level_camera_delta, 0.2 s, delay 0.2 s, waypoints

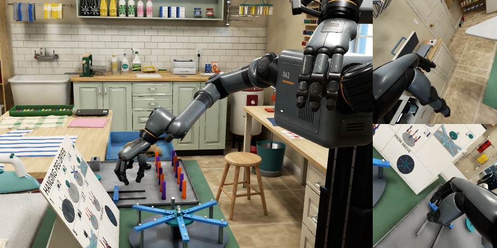R -170 516 1292, -2 100 -1, -91 -2 -41, 25, tips 17 26 124, 25 67 125, 6 67 124, -13 40 66. L 229 126 719, 0 100 0, 47 0 88, 96, tips 17 13 122, 29 -106 123, 6 -107 125, -18 -107 121. Base. Camera 605, 0 24 97, 100 -2 0

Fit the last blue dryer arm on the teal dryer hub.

R442540542501532500501t499500500i501500500m500500500r500500500 L499500501500501500500 B500500500
